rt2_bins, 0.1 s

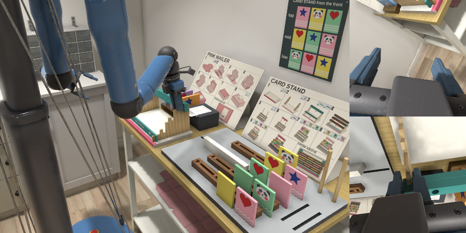R 449 -78 147, 16 -9 -98, 17 98 -6, 22. L 300 412 130, 71 -49 -50, -63 -14 -77, 94. Base. Camera -318 -932 666, 59 67 -44, 75 -66 -1

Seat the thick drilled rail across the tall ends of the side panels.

0 128 128 133 128 128 128 195 128 128 128 128 128 128 0 128 128 128
